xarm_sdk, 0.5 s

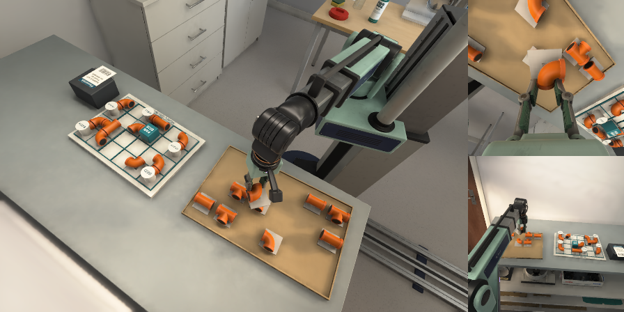R 322 518 131, 0 0 -100, 88 48 0, 30. Base. Camera 361 837 711, 6 -56 -83, -96 -25 10
arm.set_servo_cartesian([322.5, 518.0, 131.1, -179.8, -0.2, 118.5])
arm.set_gripper_position(266)
base.move(0.0, 0.0, 0.0)

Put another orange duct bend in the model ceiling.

arm.set_servo_cartesian([397.8, 503.8, 138.2, -180.0, -0.1, 94.8])
arm.set_gripper_position(161)
base.move(-0.2, 0.1, 0.0)
